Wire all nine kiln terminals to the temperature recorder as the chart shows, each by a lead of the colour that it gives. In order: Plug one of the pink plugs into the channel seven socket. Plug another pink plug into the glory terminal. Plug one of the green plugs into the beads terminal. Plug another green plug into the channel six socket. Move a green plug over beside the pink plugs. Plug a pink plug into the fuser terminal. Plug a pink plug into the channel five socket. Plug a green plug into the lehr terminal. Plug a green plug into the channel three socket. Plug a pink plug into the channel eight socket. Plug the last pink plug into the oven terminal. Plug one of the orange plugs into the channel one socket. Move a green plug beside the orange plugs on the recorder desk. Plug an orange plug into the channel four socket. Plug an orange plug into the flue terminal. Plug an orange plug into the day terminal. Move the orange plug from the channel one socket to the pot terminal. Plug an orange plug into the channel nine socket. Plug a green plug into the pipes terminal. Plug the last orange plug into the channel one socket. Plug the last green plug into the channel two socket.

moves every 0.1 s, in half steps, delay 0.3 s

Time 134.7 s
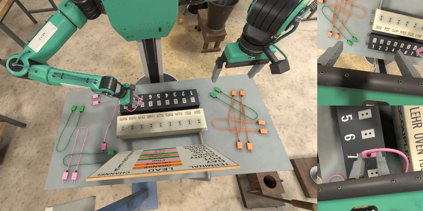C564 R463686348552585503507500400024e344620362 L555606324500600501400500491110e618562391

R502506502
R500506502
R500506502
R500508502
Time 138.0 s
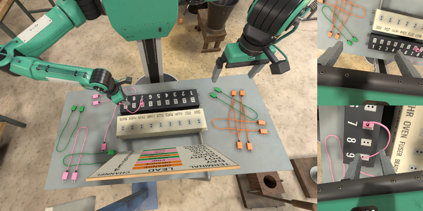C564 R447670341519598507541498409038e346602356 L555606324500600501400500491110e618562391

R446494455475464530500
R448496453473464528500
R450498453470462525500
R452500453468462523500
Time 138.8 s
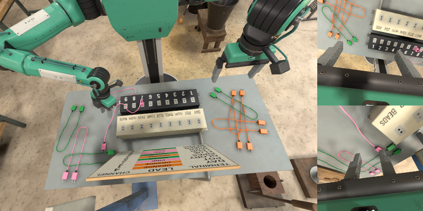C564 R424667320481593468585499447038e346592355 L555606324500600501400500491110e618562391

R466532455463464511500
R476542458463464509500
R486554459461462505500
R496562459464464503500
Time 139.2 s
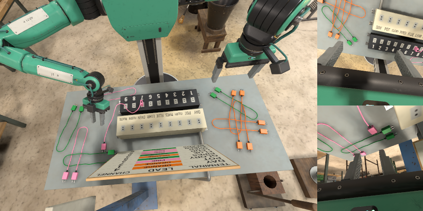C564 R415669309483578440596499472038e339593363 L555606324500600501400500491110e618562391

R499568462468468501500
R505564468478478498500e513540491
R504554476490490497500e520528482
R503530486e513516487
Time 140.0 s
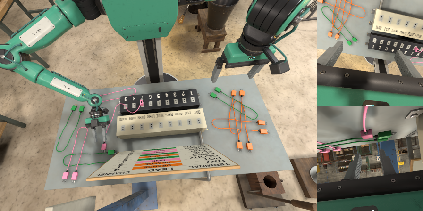C564 R412692293509549413599500510038e337609366 L555606323500600501400500491110e618562391

R501514490502500500500
R502530482
R500536480502500502500
R501534484
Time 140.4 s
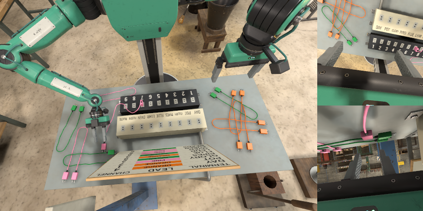C564 R412692293509549413599500510038e337609367 L555605324500600501400500491110e618562391

R501526488
R501520492
R500512496
R500506498
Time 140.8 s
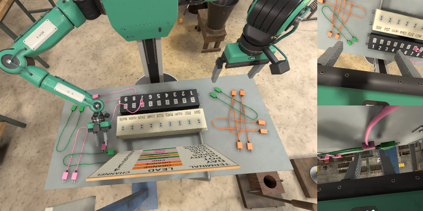C564 R412700288509550414599500510038e341613363 L555606324500600501400500491110e618562391

hold
R500498500
R500498500500502500462
hold
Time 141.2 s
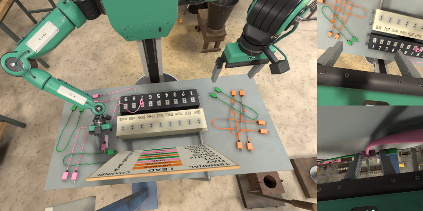C564 R412704287509550414599500510038e342615362 L555606324500600501400500491110e618562391

R500498502500500500500
hold
hold
hold
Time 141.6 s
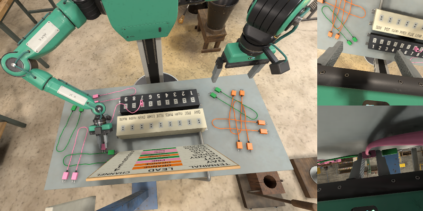C564 R412704287508550414600500509024e343615362 L555606324500600501400500491110e618562391

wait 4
R502468504
R506438505504504500500e492462497
R520416506514516499500e504440480
R535412511526528498500
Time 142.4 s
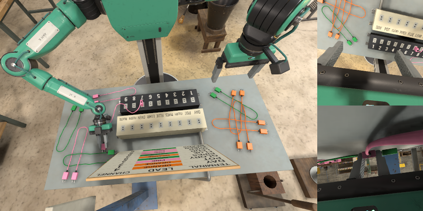C564 R412703287508550414600500510024e342615362 L555606324500600501400500491110e618562391

R553422517534534499500
R566438522536536497500
R574454527537538495500
R578466529539538491500
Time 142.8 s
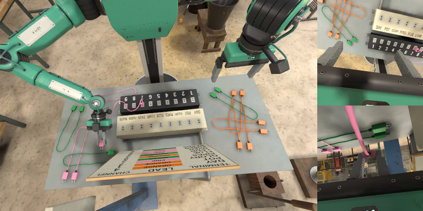C564 R418685288497562421600499495024e343604359 L555605324500600501400500491110e618562391

R580476527537538487500
R580480527535538485500e576494455
R580484529536538483500
R580486527534538481500
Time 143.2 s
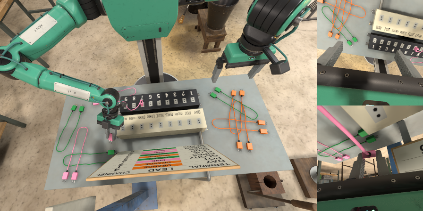C564 R432677293482579442596500471024e357597347 L555606324500600501400500491110e618562391

R580488527530538477500
R580488527528538474500
R580490525526538474500
R584490526527538472500e543528488
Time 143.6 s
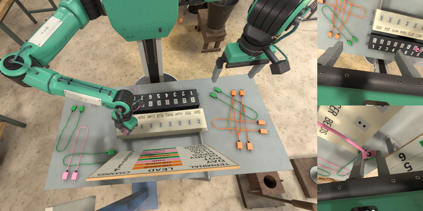C564 R449673299480594471583500444024e373597338 L556606324500600501400500491110e618562391

R584490524523538468500e531524493
R586490522519538468500
R590488522517538465500
R594490523515538465500
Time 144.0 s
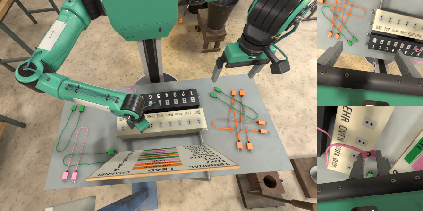C564 R471671305497600499560501420024e383603335 L556606324500600501400500491110e618562391

R601490521513536465500
R605490520509536463500e530538501
R605498520505534466500
R595512519503528470500
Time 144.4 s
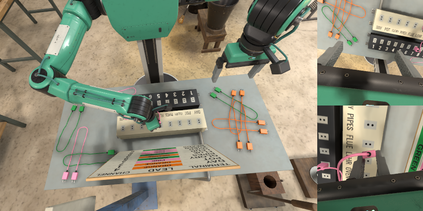C564 R492669310524597509533500406024e389610334 L556606324500600501400500491110e618562391

R565532514502518480500
R531544509501508490500
R510530503498502496500
R500510502
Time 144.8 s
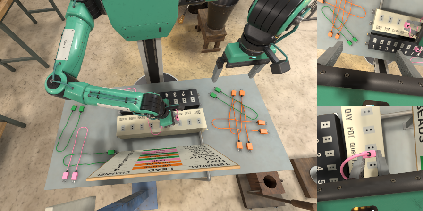C564 R514670314548588506511501401024e396619335 L556606324500600501400500491110e618562391

hold
hold
hold
hold
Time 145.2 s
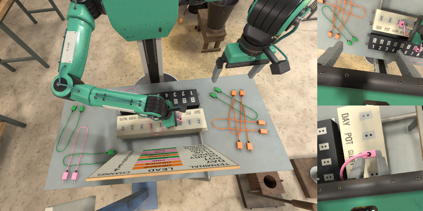C564 R517676314550586504508500400024e399625336 L555606324500600501400500491110e618562391

hold
R496498502
hold
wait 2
R500502500
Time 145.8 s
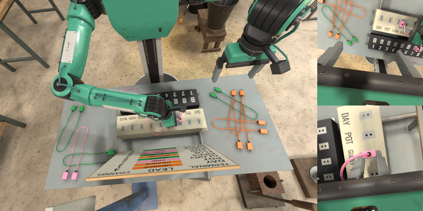C564 R516676314550587504509500400024e398625336 L556606324500600501400500491110e618562391

R500506500502502498500
R498508502
R498506502
R498508502
R498512502
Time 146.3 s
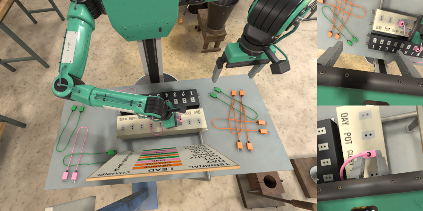C564 R517677314550586505508501400024e399625336 L556606324500600501400500491110e618562391

R498516502
R498520502
R498524502
R498524502500500502500e508506501
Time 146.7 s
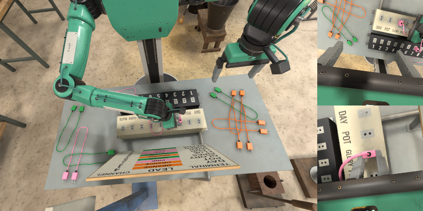C564 R517679314551586505508501400024e399627337 L556606324500600501400500491110e618562391

R498524504
R498514502
R498506502
R498496502
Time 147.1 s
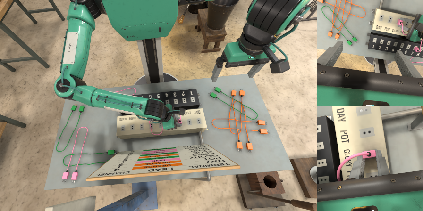C564 R517682314551586504508500400024e399628337 L555605324500600501400500491110e618562391

hold
hold
hold
R498494502
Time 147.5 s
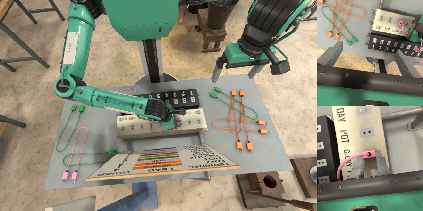C564 R517682314550586505508501400024e399628337 L556606324500600501400500491110e618562391

R498494502500500500514
hold
hold
hold
